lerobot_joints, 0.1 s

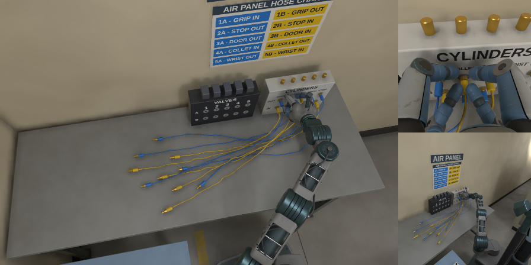R joints -51 106 48 42 -40 29 135, 709 -292 135, 85 -21 -48, -50 -60 -62, 23, tips 0 -25 155, 23 0 155, 0 16 153, -16 0 153. Torso joints 381. Base. Camera 176 331 1226, 43 -16 -89, -33 -94 1
{"j1.pos": -51.3, "j2.pos": 105.6, "j3.pos": 47.6, "j4.pos": 42.1, "j5.pos": -40.3, "j6.pos": 28.9, "j7.pos": 135.4, "grip.pos": 14, "thumb_x.pos": 0.0, "thumb_y.pos": -25.5, "thumb_z.pos": 154.9, "index_x.pos": 22.8, "index_y.pos": 0.0, "index_z.pos": 154.8, "middle_x.pos": 0.0, "middle_y.pos": 16.0, "middle_z.pos": 152.7, "ring_x.pos": -16.4, "ring_y.pos": 0.0, "ring_z.pos": 153.2, "t1.pos": 381.2, "forward.pos": 0.0, "left.pos": 0.0, "turn_left.pos": 0.0}

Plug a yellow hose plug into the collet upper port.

{"j1.pos": -51.2, "j2.pos": 105.2, "j3.pos": 47.7, "j4.pos": 42.0, "j5.pos": -40.0, "j6.pos": 29.0, "j7.pos": 135.4, "grip.pos": 12, "thumb_x.pos": 0.0, "thumb_y.pos": -22.5, "thumb_z.pos": 154.9, "index_x.pos": 16.9, "index_y.pos": 0.0, "index_z.pos": 152.7, "middle_x.pos": 0.0, "middle_y.pos": 15.3, "middle_z.pos": 153.3, "ring_x.pos": -15.0, "ring_y.pos": 0.0, "ring_z.pos": 153.0, "t1.pos": 381.1, "forward.pos": 0.1, "left.pos": 0.0, "turn_left.pos": 0.0}
